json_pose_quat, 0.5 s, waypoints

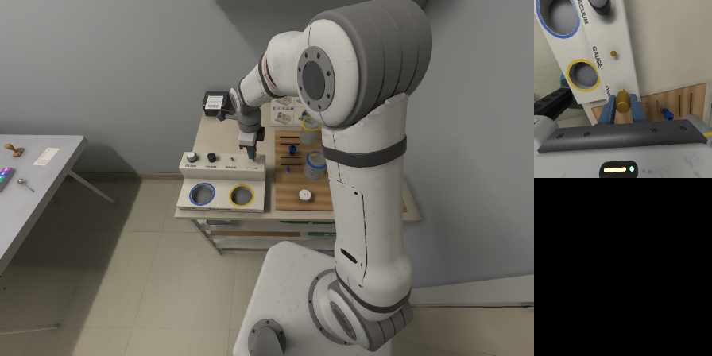R 405 382 163, 0 -1 -100, 98 17 0, 25. Base. Head 20 57. Camera -11 174 717, 51 19 -84, 35 -94 0
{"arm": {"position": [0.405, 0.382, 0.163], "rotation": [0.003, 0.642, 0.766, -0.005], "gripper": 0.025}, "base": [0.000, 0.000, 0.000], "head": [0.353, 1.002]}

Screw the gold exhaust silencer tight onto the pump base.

{"arm": {"position": [0.406, 0.381, 0.142], "rotation": [0.003, 0.642, 0.766, -0.004], "gripper": 0.000}}
